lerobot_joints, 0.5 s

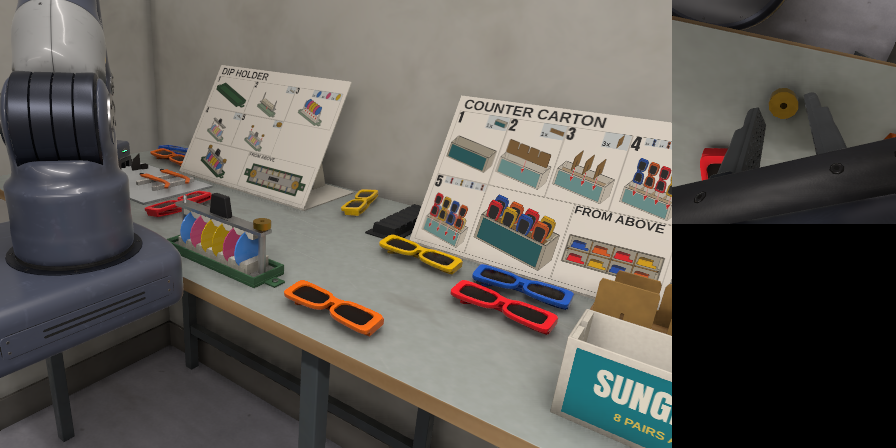R joints -56 36 114 1 30 -154, 248 279 836, 0 1 -100, -49 87 1, 38. Torso joints 498. Base. Camera -250 -661 1180, 75 56 -35, 62 -79 5
{"j1.pos": -55.7, "j2.pos": 36.2, "j3.pos": 113.5, "j4.pos": 0.8, "j5.pos": 29.9, "j6.pos": -154.3, "grip.pos": 35, "t1.pos": 498.3, "forward.pos": 0.0, "left.pos": 0.0, "turn_left.pos": 0.0}

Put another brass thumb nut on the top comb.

{"j1.pos": -55.6, "j2.pos": 40.0, "j3.pos": 113.8, "j4.pos": 0.8, "j5.pos": 25.7, "j6.pos": -154.7, "grip.pos": 35, "t1.pos": 498.3, "forward.pos": 0.0, "left.pos": 0.0, "turn_left.pos": 0.0}
